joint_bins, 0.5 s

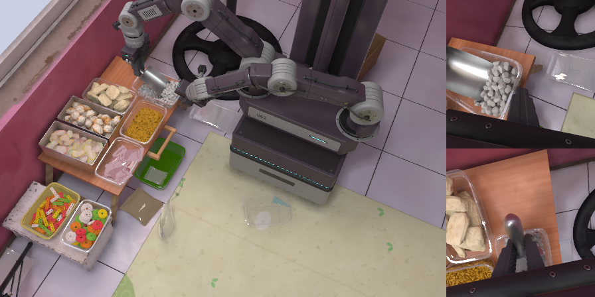R joints 79 38 87 2 56 9, 145 -599 303, 4 3 -100, -100 -2 -4, 17. L joints -71 67 52 40 45 50, 145 -421 251, -30 -48 -83, -15 88 -45, 0. Torso joints 9. Camera 1182 156 1835, -49 -19 -85, -43 90 4

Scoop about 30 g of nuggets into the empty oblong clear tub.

150 171 54 148 193 131 0 128 128 128 128 128 128 0 128
